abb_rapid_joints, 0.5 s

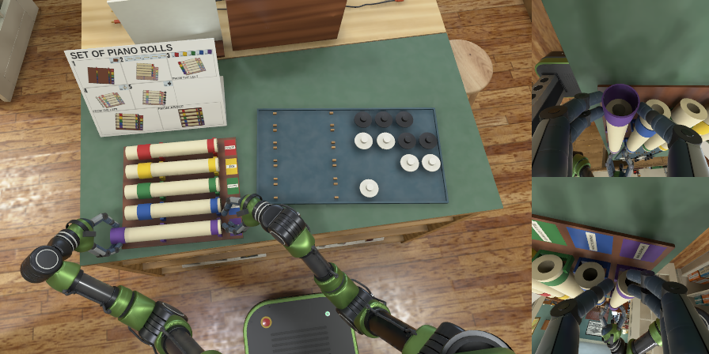R joints -38 14 113 6 -64 -140, 490 205 52, 3 67 -75, -97 -18 -19, 17, tips 0 -18 145, 12 17 147, -12 17 147. L joints 53 31 94 54 -105 157, 483 539 51, 7 -46 -89, 99 -5 10, 42, tips 0 30 145, 12 -30 147, -12 -29 146. Torso joints 488. Base. Camera 251 115 1194, 30 -3 -95, -13 -99 0
T_ROB_R: MoveAbsJ [-38.2,14.5,113.1,6.0,-64.2,-139.7], vmax, fine, tool0;
T_ROB_R: g_MoveTo 17.3;
T_ROB_R: Set_thumb [0.0,-17.7,145.3];
T_ROB_R: Set_index [11.5,16.8,146.8];
T_ROB_R: Set_middle [-11.5,16.6,146.6];
T_ROB_L: MoveAbsJ [53.2,30.8,94.3,54.3,-105.2,157.4], vmax, fine, tool0;
T_ROB_L: g_MoveTo 42.4;
T_ROB_L: Set_thumb [0.0,29.9,145.2];
T_ROB_L: Set_index [11.5,-30.4,146.8];
T_ROB_L: Set_middle [-11.5,-28.8,146.3];
Set_torso [488.3];
Set_base [0.0,0.0,0.0];

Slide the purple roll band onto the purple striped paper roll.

T_ROB_R: Set_thumb [0.0,-17.3,145.9];
T_ROB_R: Set_index [11.5,16.7,146.8];
T_ROB_R: Set_middle [-11.5,16.7,146.6];
T_ROB_L: MoveAbsJ [53.7,30.9,92.7,56.4,-105.2,158.5], vmax, fine, tool0;
T_ROB_L: g_MoveTo 27.3;
T_ROB_L: Set_thumb [0.0,18.6,142.5];
T_ROB_L: Set_index [11.5,-19.6,144.8];
T_ROB_L: Set_middle [-11.5,-21.1,144.5];
Set_base [0.0,0.1,0.0];
